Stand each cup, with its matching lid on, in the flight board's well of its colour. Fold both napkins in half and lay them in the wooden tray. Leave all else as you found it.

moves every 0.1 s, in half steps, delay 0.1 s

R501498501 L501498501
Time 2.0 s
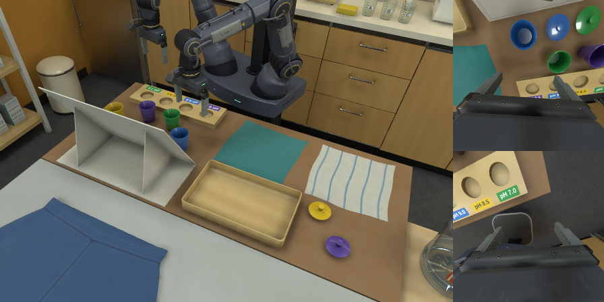C543 R437676574500600500424500565110e465593642 L480676489500600500424500565110e546600529

R501496501 L501496501
R501488501e499488499 L501488501e499490499
R503476500e499476499 L501476501e499476499
R503466500e499466499 L503466500e499466499
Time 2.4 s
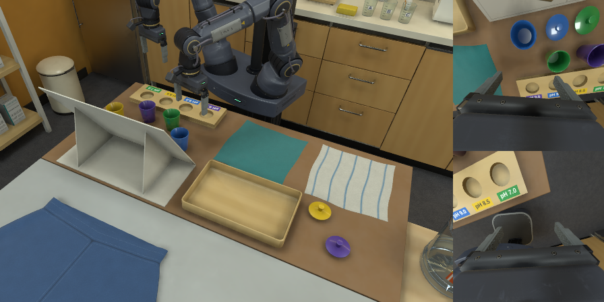C543 R437674574500600500424500565110e465592643 L480675489500600500424500565110e546599529

R501458501e499460499 L503458500e500462500
R501450501e501458501 L501450501e500458500
R501446501e501458501 L501446501e500458500
R501454501e500460500 L501454501e500460500
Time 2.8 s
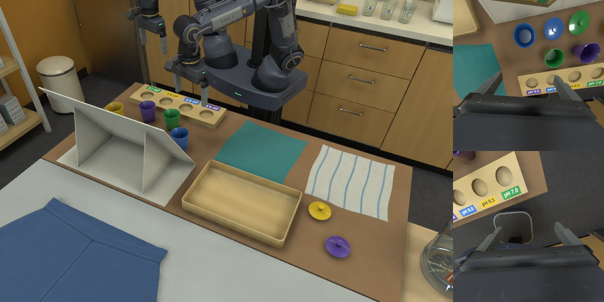C543 R437665574500600500424500565110e465583643 L480665489500600500424500565110e546591529

R501458501e499460499 L501458501e497460500
R501458501e499458499 L501458501e497460500
R501458501e499460499 L501458501e499460499
R501460501e499460499 L501460501e499460499
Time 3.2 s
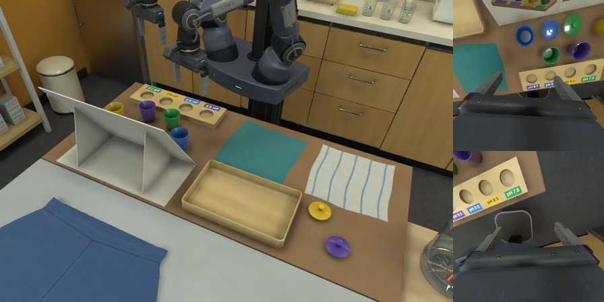C543 R437655574500600500424500565110e465574643 L480655489500600500424500565110e546582529

R501458501e500458497 L503458500e499460499
R501458501e500458497 L503458500e499460499
R503460500e499460499 L501460501e499460499
R503460500e499460499 L501460501e499460499
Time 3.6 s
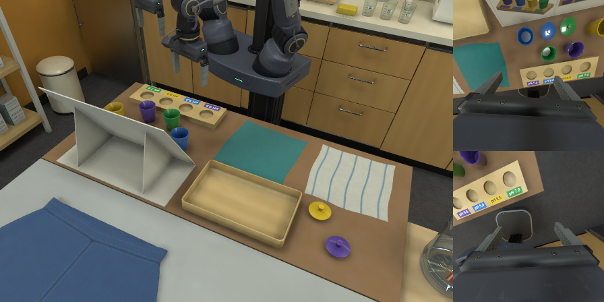C543 R437646574500600500424500565110e466565643 L480646489500600500424500565110e546573529

R501460501e499460499 L501460501e499460499
R501456501e499460499 L501458501e500460500
R501456501e499460499 L501458501e500460500
R503458500e499458499 L501458501e499460499
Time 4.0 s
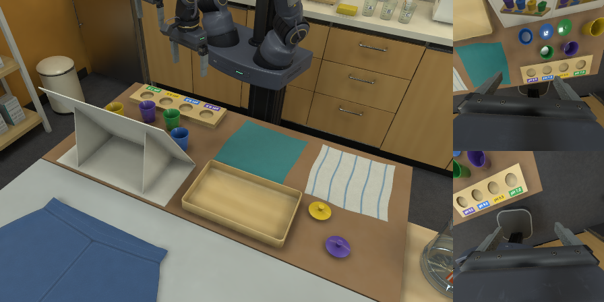C543 R437637574500600500424500565110e465556643 L480638489500600500424500565110e546564529

R501460501e499458499 L503458500e499460499
R501460501e499458499 L503460500e497460500
R501466501e499460496 L503466503e497460500
R501478501e497466494 L503476503e497468497
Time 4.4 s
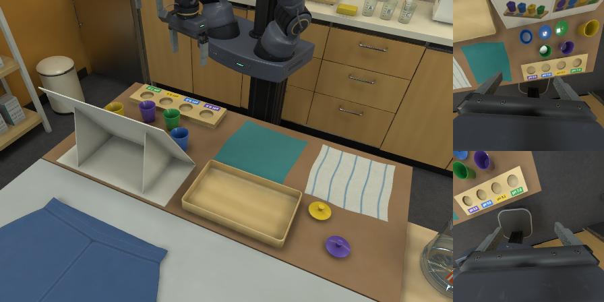C543 R437628574500600500424500565110e465547643 L480629489500600500424500565110e546555529

R503486500e497482497 L501486501e497482497
hold
hold
hold
hold
